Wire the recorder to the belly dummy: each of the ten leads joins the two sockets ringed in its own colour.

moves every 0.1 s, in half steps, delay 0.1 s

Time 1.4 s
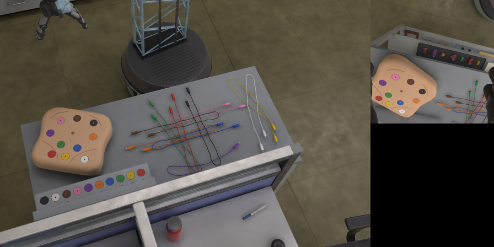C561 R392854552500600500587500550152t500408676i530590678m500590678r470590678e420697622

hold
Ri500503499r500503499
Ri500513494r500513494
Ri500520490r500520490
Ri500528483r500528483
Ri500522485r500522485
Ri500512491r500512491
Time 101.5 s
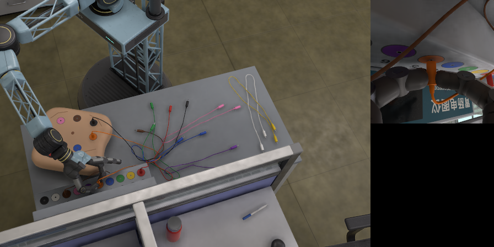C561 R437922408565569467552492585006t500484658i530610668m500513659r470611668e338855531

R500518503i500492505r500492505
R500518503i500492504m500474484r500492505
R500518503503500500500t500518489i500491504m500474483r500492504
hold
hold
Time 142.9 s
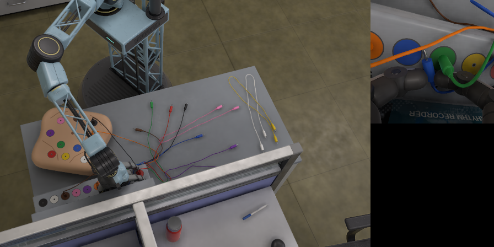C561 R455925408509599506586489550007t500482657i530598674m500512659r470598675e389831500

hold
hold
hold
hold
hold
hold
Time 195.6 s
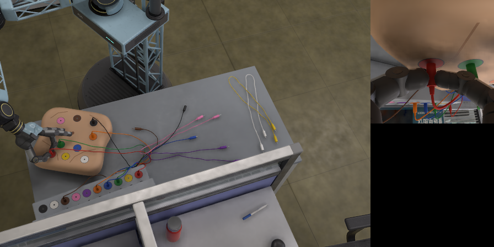C561 R382928443558578479546490588006t500484657i530612667m500513659r470603673e314858569

hold
hold
R501514502r500497501e498516507
R501508502t500514492i500494504m500479487
R501504502t500505497i500498501m500492496r500499500
R501500502t500499500i500501500m500499500r500502499
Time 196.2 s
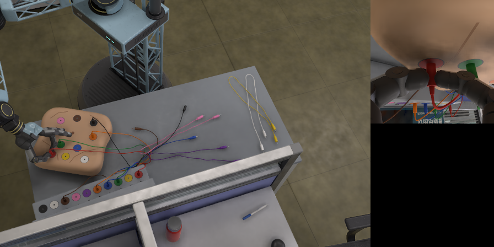C561 R382928443558579479546489588006t500484658i530612667m500512659r470600674e314859569

Rm500501500r500503499
Rt500499500
Rt500499500i500501499m500501500
Rt500497500i500502499m500502500
Rt500496499m500503499
Rt500496500i500499500m500503499
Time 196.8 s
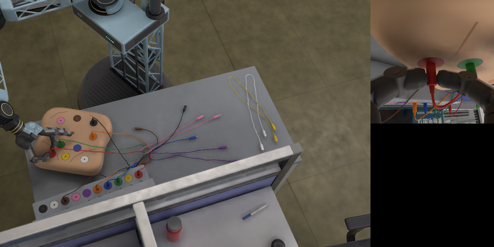C561 R382928443558579479546490588011t500481658i530612667m500515660r470603673e313859569

R498498501t500499500i500500499m500501500
R494486505i500499500
R488468508498502501500
R485440510502512506500i500504498m500501500r500506496
R492420509506524510500i500508494r500513491
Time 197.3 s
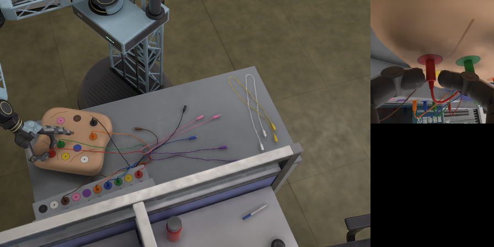C561 R381924444557579478547491588015t500479657i530612667m500517659r470603673e313853572

R519426510510534515500i500509493r500514490e508378509
R547448512514536517500r500514489e519386491
R564464513514536517500i500509492m500501501r500510492e528392481
R578474514517536517500i500509492r500507494e542386463
R594488517519538516500e559380443
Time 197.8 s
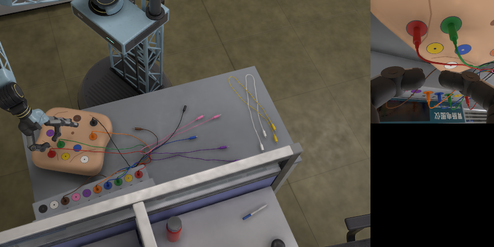C561 R389909447538588472572491569016t500479657i530620662m500518660r470622659e318824569

R609496517520540514500e578378428
R615500517523542514500r500501499e591388416
R619498519525542513500e603404408
R625500519525544510500e608422407
R628502519526546509500e609440409
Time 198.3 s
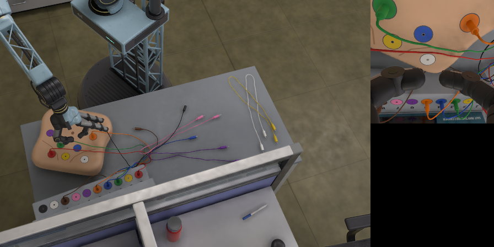C561 R417908452517596480593491537016t500479657i530623658m500519660r470624657e342797549

R632502521525548505500
R636508520525550502500
R639514523521552500500e604484421
R637520524517552498500e600494427
R636524523511552498500e600494435
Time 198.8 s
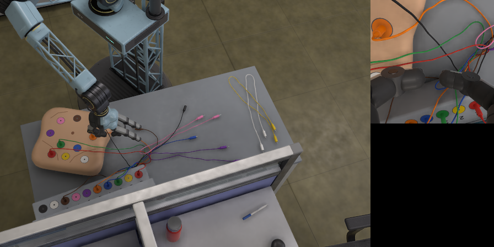C561 R451911458508600494599491491016t500479657i530623658m500519660r470624657e370789528

R634530524507552496500
R633536525503552497500
R629540526502550499500e613492453
R624544525500550500500e615500456
R619548522499548498500e616506460
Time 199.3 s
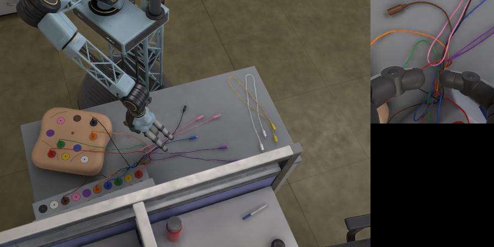C561 R485920465507600496585492448016t500479657i530623658m500519660r470624657e399788515

R616548521499548498500e619508466
R615548523499546498500e617512470
R610548524499544498500e615518474
R601546522499542498500
R589542518499538498500
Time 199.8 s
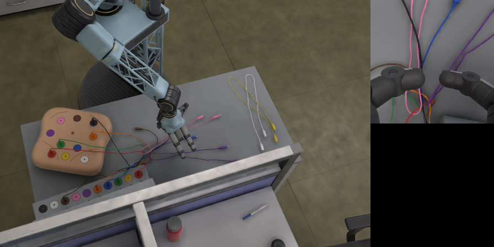C561 R514933471505600493557492418016t500479657i530623658m500519660r470624657e429792508

R580544516499538498500
R567548513499534498500
R539546509500526500500e555528490
R514536504500516500500e528522492
R500518500499508498500e509510495
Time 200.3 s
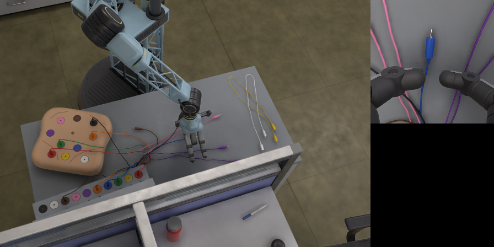C561 R530944474502600492531492405016t500479657i530623658m500519660r470624657e446798505

hold
hold
R497500500
hold
hold
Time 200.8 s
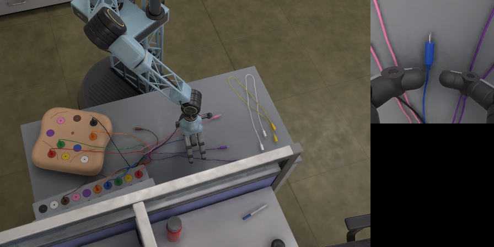C561 R530946474503600492529491405016t500479657i530623658m500519660r470624657e447798505

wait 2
R505504503500502500500
R511510506500504500500
R515520508500504500500
R514524507500504500500
R510522505
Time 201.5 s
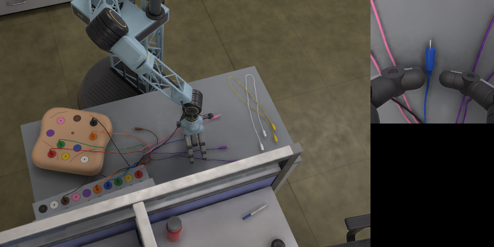C561 R532948475503600492527491404016t500479657i530623658m500519660r470624657e449799505

R504516502
R500510503
R498504501t500500501
hold
Rt500500502i500501499m500498500
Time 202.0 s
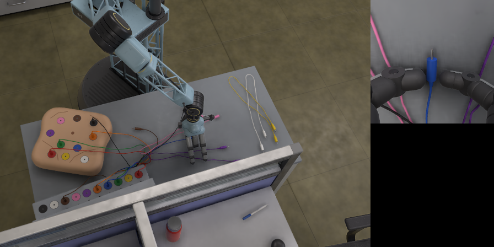C561 R533951476503600492526492404016t500480657i530623658m500519660r470624657e451801504

Rt500504501m500495500
Rm500495500
Ri500502498m500495500
Rt500503501m500495500
Rt500499500m500496498r500499501
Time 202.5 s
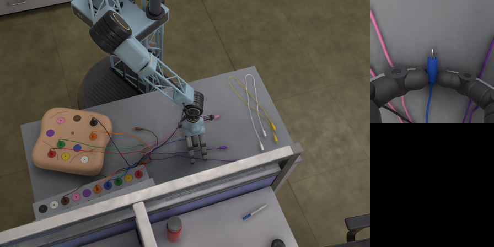C561 R533951476503600492526492404008t500483657i530622660m500514661r470624657e451801504

Rt500504498i500499500m500491495r500496503
Rt500507496i500495504m500486492r500493506
Rt500508497i500493506r500492506
Ri500494505r500492506
Ri500495503r500492506
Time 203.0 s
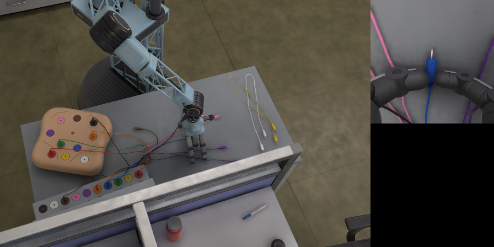C561 R533951476503600492526492404005t500484657i530614666m500512660r470617663e451801504

Ri500496503m500487493r500492505
Ri500497502r500492505
Rr500492505
Rt500508496m500486492r500493504
R498490501t500511495m500482490r500493504
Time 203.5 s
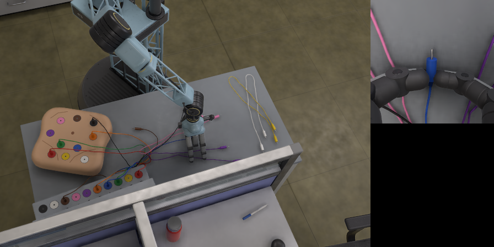C561 R533951476503600491526491404005t500484657i530610669m500512660r470606670e451801505

R498474501i500497502m500482489r500493504
R489450499500496500500t500510495m500484490e471474509
R475432495500488500500t500507497i500499500m500487493r500496502
R450430488500472500500t500505498i500502498m500491495r500502500
R429440485501458502500t500503499i500504497m500494497r500506497
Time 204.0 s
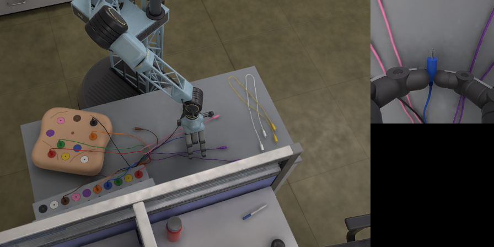C561 R530940475503600491532491406004t500484657i530607671m500512660r470598674e442794507

R408448479501448502500i500502499r500509495
R398448477501442502500i500501499r500508495e376484512
R393446476500440500500i500501499r500507496e368490516
R391448478500438500500i500502498
R391448475500438500500r500503498
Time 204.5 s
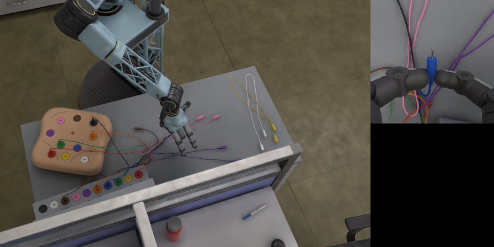C561 R506926469507600493572491431005t500484658i530610668m500512661r470610668e412788511

R390448476501438502500
R390448476501440502500e383508532
R387450476496438501500e385506541
R380452474489434502500e390498553
R384460476480438501500e406480565
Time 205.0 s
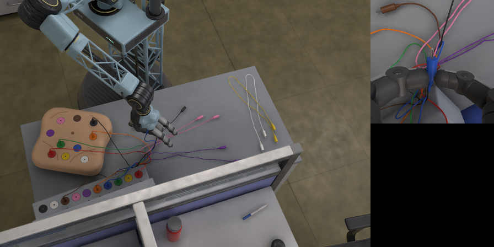C561 R481914464509599496596490474005t500484658i530611667m500512661r470611667e388789518

R394468478473444499500
R402476481470448496500
R409480483471454494500e422480578
R415486484472458489500e421494576
R420490484473460487500e404524572
